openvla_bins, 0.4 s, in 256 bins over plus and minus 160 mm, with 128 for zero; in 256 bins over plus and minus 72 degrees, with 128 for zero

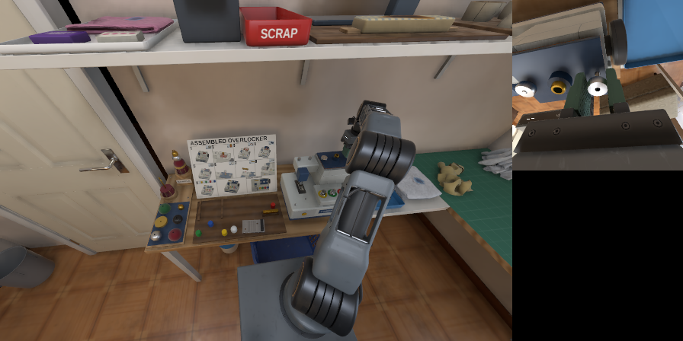R 402 -76 735, 1 68 73, 99 -9 7, 25. Base. Camera 749, 0 -68 -73

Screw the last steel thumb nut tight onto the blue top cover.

128 133 133 128 128 128 3 128 128 128
